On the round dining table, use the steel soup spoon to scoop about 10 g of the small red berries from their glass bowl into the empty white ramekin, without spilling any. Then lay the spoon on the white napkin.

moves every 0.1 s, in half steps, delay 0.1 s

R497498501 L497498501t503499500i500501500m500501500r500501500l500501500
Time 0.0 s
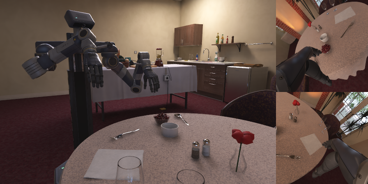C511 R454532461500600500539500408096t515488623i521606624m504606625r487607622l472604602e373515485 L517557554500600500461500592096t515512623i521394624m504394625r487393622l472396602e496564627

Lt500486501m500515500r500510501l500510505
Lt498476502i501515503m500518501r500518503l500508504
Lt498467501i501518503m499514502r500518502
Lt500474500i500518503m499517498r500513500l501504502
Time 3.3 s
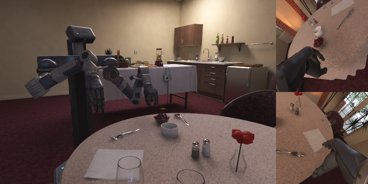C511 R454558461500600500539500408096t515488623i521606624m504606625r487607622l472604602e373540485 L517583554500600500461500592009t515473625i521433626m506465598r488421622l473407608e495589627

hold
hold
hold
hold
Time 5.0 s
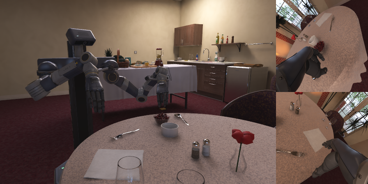C511 R454559461500600500539500408096t515488623i521606624m504606625r487607622l472604602e373543485 L537582549506600494517505598009t515473625i521433626m506465598r488421622l473407608e507582623

L547498472498534495500
L548498473498534495500
L550500469498534495500
L552504465496534494500
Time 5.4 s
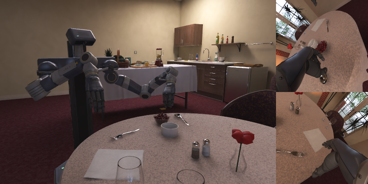C511 R454559461500600500539500408096t515488623i521606624m504606625r487607622l472604602e373543485 L548582542507599491542505591009t515473625i521433626m506465598r488421622l473407608e515574615

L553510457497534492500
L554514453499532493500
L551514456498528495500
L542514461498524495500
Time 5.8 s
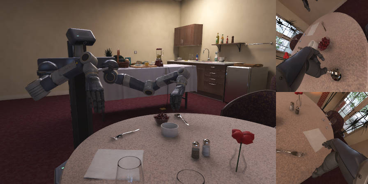C511 R454559461500600500539500408096t515488623i521606624m504606625r487607622l472604602e373543485 L561584533508599487564505577009t515473625i521433626m506465598r488421622l473407608e521562601

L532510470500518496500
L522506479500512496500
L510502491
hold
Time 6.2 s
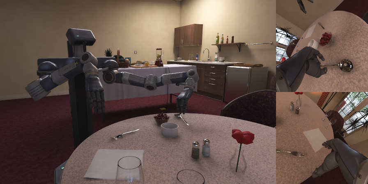C511 R454559461500600500539500408096t515488623i521606624m504606625r487607622l472604602e373543485 L568587525508599485575504566009t515473625i521433626m506465598r488421622l473407608e523550585

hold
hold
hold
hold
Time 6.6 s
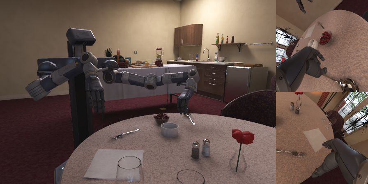C511 R454559461500600500539500408096t515488623i521606624m504606625r487607622l472604602e373543485 L569587525509598485575504566009t515473625i521433626m506465598r488421622l473407608e523550585

L507498518501496498500
L522498542500492496500
L535498562501488492500
L541498574502484490500
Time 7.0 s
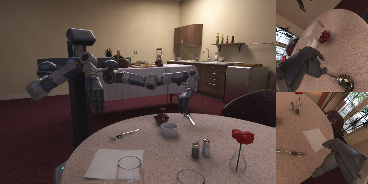C511 R454559461500600500539500408096t515488623i521606624m504606625r487607622l472604602e373543485 L572587529511598485573502568009t515473625i521433626m506465598r488421622l473407608e523550588

L538500570502482490500e502502551
L532500559502480490500
L522500542503480488500
L513502527502482490500
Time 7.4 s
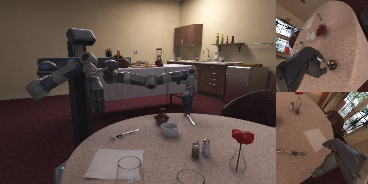C511 R454559461500600500539500408096t515488623i521606624m504606625r487607622l472604602e373542485 L581587544520597489563496578009t515473625i521433626m506465598r488421622l473407608e524551599

L505516513500488494500
L500530504
L497532501501498498500
L496528500
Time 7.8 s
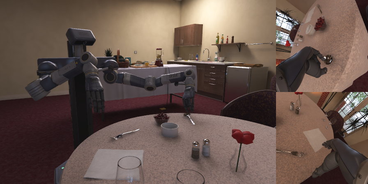C511 R454559461500600500539500408096t515488623i521606624m504606625r487607622l472604602e373543485 L584591548525596492555493583009t515473625i521433626m506465598r488421622l473407608e522557605

L496522500
L497514501
L497506501
L497508501
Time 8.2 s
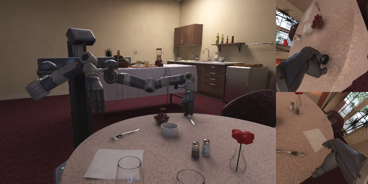C511 R454559461500600500539500408096t515488623i521606624m504606625r487607622l472604602e373543485 L583596547526596492555492583009t515473625i521433625m506465598r488421622l473407608e522560605

Li500499500
L499506502i500497501
Li501496501
Li501495501
Li501494502
L491504505502496501500i501494502
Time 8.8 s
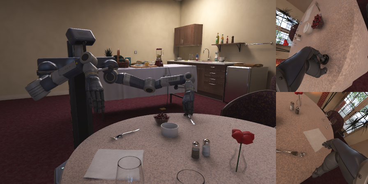C511 R454559461500600500539500408096t515488623i521606624m504606625r487607622l472604602e373543485 L583596547526596492555493583009t515473625i521433625m506465598r488421622l473407608e522560605

L485502509502492501500
L477502512501488498500
L470502514501484498500i500500499
L463500515500478500500i500502498
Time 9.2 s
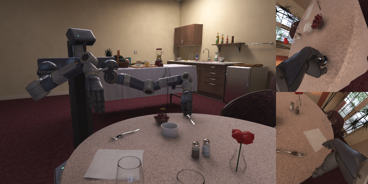C511 R454559461500600500539500408096t515488623i521606624m504606625r487607622l472604602e373543485 L580596549527596494549492587011t515473625i522429627m506465598r488421622l473407608e520564609

L457500514502476501500i500503498e474536546
L453498513500474500500i499506498
L452498510500474500500i499506499
L451498508499474502500i499503500
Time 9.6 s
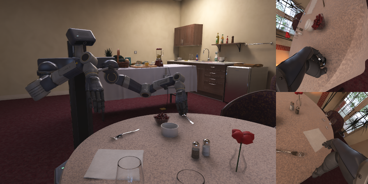C511 R454559461500600500539500408096t515488623i521606624m504606625r487607622l472604602e373543485 L571597552528596499531492595008t515473625i521434624m506465598r488421622l473407608e514572619

L453498504499474502500i500499502
L454498502500474500500i501496502
L454498500500476500500i502494502
L453500498500476500500i502492501
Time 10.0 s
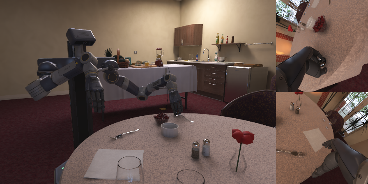C511 R454559461500600500539500408096t515488623i521606624m504606625r487607622l472604602e373543485 L561596553527596504512492599008t515473625i521434626m506465598r488421622l473407608e508580624

L452500495500474500500i502492501e480518511
L453500493502474501500i501494500r500499500
L455500494501476503500i499499499
L459502494499480502500i498504498
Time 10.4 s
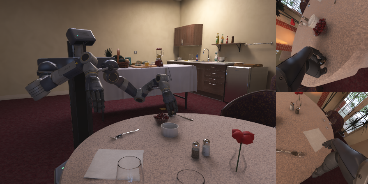C511 R454559461500600500539500408096t515488623i521606624m504606625r487607622l472604602e373543485 L551596552526596510492492599012t515473625i523427626m506465598r487420622l473407608e503584627

L466502492500484500500r501500500
L474500494502488501500i499503499
L482498497502492501500i499501499r501501500
L490492498500496500500i499501499r501501500
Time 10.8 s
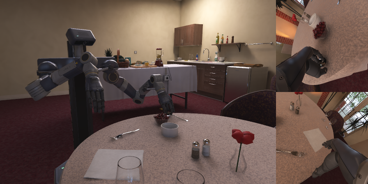C511 R454559461500600500539500408096t515488623i521606624m504606625r487607622l472604602e373543485 L545596551524596513481492598009t515473625i520432624m506465598r488420622l473407608e501587626

L496484500r500501500
L497476501
L500470500500502500500r499500500
L506468496500512506500
